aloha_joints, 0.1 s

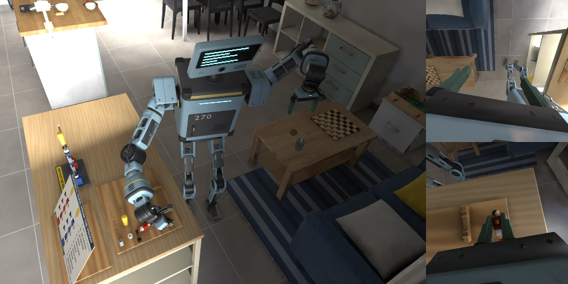R joints 65 37 -48 56 -91 90 -100, 528 -305 49, -16 52 -84, 95 30 1, 17. L joints 14 132 25 105 137 -97 28, 334 367 513, 0 0 -100, 0 -100 0, 110. Torso joints 488. Base. Camera 1307 -389 1403, -67 23 -71, 25 97 8
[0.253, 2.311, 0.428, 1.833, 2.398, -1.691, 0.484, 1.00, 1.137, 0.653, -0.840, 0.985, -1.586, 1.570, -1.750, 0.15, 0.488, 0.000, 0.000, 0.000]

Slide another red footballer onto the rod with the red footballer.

[0.254, 2.311, 0.428, 1.835, 2.398, -1.691, 0.486, 1.00, 1.080, 0.799, -0.780, 1.207, -1.530, 1.560, -1.567, 0.00, 0.488, 0.000, 0.000, 0.000]
